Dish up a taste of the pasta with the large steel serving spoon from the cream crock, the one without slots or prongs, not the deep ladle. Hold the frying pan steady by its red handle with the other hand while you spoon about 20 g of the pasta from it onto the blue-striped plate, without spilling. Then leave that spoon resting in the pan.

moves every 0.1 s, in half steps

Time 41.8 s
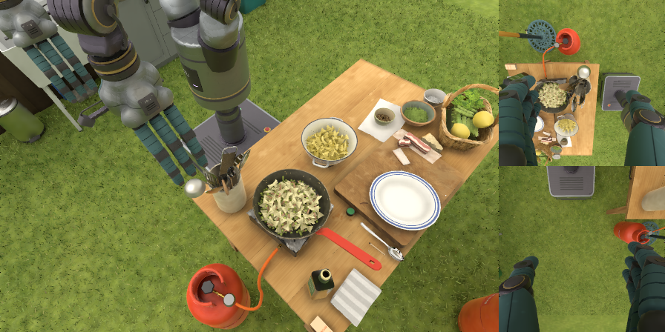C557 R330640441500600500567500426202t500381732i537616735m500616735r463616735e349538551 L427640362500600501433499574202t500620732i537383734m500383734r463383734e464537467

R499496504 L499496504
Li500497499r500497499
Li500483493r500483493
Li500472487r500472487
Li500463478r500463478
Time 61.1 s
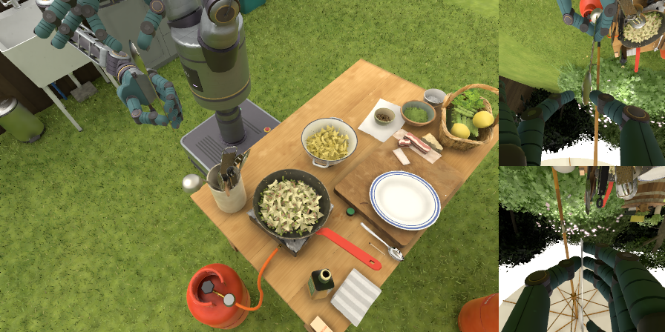C557 R418655398563502422578501563000t500487731i537511734m500512734r463512734e286634543 L417592403506565424596517523034t500533731i537336707m500470734r463336707e515535511

R504494505501500498500 L495450559
R512494507505498494500 L496452555
R527492508511496489500 L497464540
R541490512517496481500 L499480522
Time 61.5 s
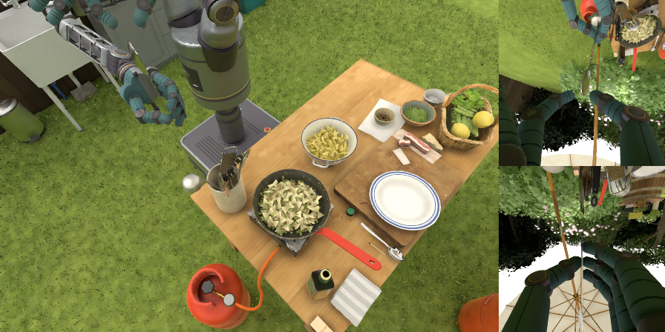C557 R421654399565502424576493564000t500487731i537511734m500512734r463512734e286635542 L416584413506565424596517522034t500533731i537336707m500470734r463336707e517537513

R553488513524496476500
R558488517526494472500e516508472
R558486517524494473500 Le495496496
R557484518524494473500
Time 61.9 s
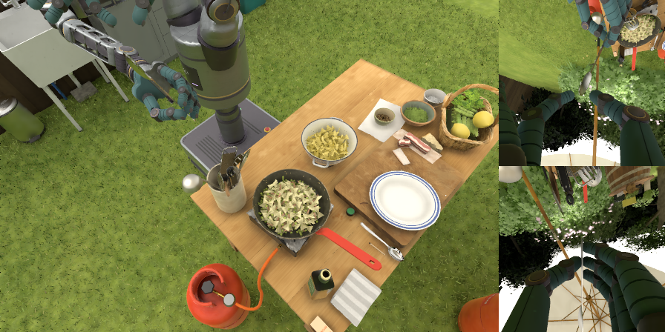C557 R433652401568503427570467563000t500487731i537512734m500511734r463511734e290635537 L416583413506565425596517523034t500533731i537336707m500470734r463336707e517535512

R558492517526492472500
R559478515524492473500
R558488517524494473500
R558488517524494473500
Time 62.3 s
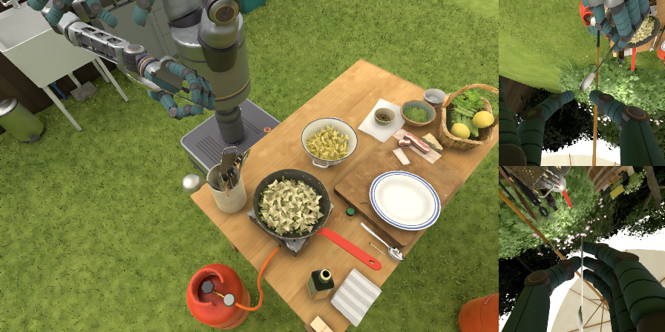C557 R445650404572502430558442557000t500487731i537512734m500511734r463511734e294638531 L417583413507565425596517523034t500533732i537336707m500470734r463336707e517536512

R556488516525494474500
R556486516525492474500
R558486517525492474500
R558488517526492477500
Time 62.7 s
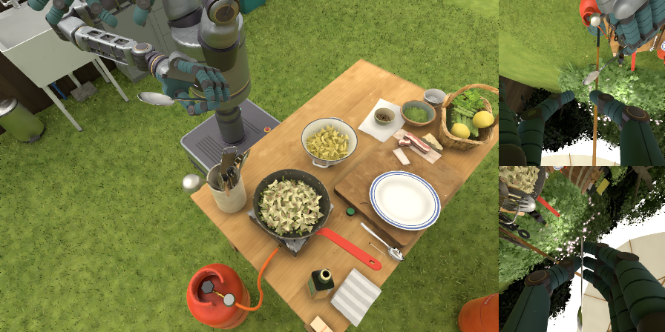C557 R457648407575501434542422547000t500487731i537512734m500511734r463511734e299642525 L417583413507565425596517523034t500533732i537336707m500470734r463336707e517536512

R558486517526494477500e529522469
R556486516527494475500
R557486518527492475500 L500498503t500498500m500502500
R555486517527492478500i500485493 L508508493504500501500i500501501m500503499r500501500
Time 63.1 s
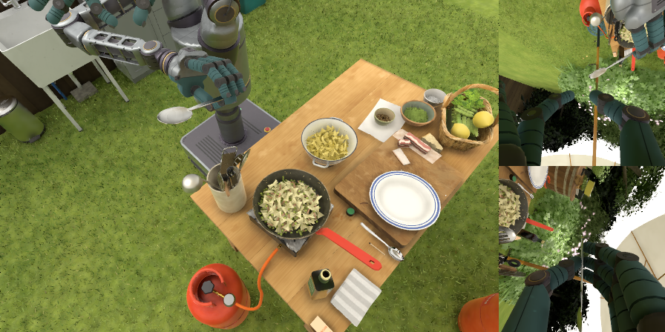C557 R469646409579500438525408531000t500487731i537512734m500511734r463511734e304645519 L417584413507565425596517523033t500532731i537336707m500471734r463336707e517536512

R556486516527492478500 L517522481509500502500t500492498i500507506m500512497r500504504
R557486514527492478500 L530538465514498501500t500499500i500500499m500501500r500500499
R559488515527492478500 L540550455519498502500t500494498i500504504m500509498r500504504
R558488517527494478500 L542552449519498502500t500502501i500496496m500495502r500497498
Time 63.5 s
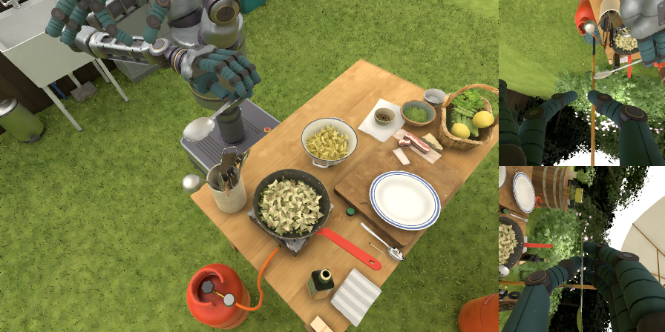C557 R481644412582500442508401511000t500487731i537512734m500511734r463511734e311647513 L423593404507574433595514526020t500527730i537338709m500479732r463338709e516536512

R555486517528494476500 L542552452519498502500
R557486518527492478500e537540475 L541552453519498502500i500497497
R555486517527492478500e540536475 L541552451518500503500t500502501
R558486517529492479500e541524473 L542552449518500503500
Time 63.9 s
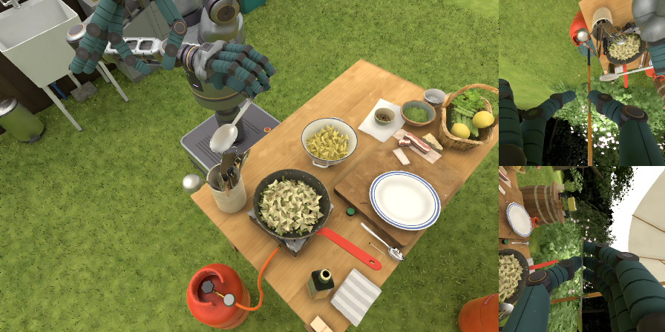C557 R493642414584499446492401489000t500487731i537512734m500511734r463511734e319653507 L431605393507583445595511529029t500530732i537340710m500473734r463337708e514535510

R558486517530492480500e541518473 L542554449518498503500i500494494
R558486517530492480500e544516473 L541554451517498501500i500495495
R555488514530492480500 L541552451517498501500
R556486516529492482500 L541552451516498502500i500496497
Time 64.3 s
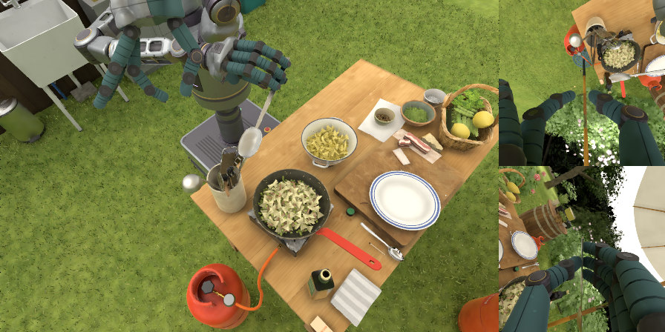C557 R505640417587499451479408466000t500487731i537512734m500511734r463511734e327655502 L440618383507590458595507531029t500530732i537339710m500473734r463337708e507533505

R558486517529492482500 L541552451516498502500
R558486517529492482500 L541554451516498502500
R555488517530492480500 L542554449517498501500
R553486516530492480500 L542554449517496501500
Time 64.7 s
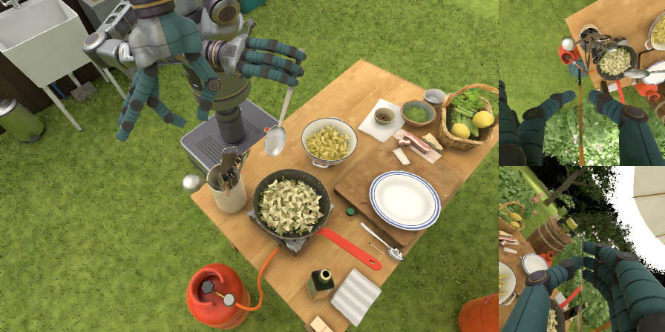C557 R516638419589498455472420447000t500487731i537512734m500511734r463511734e336657497 L447629373506595470594504533029t500530732i537336707m500473734r463337708e494530498

R555488517529494482500 L539550449514498501500
R547488514522494484500 L533542457512498501500
R536490512517496488500 L528530471507498500500
R517492508508498493500 L514514485
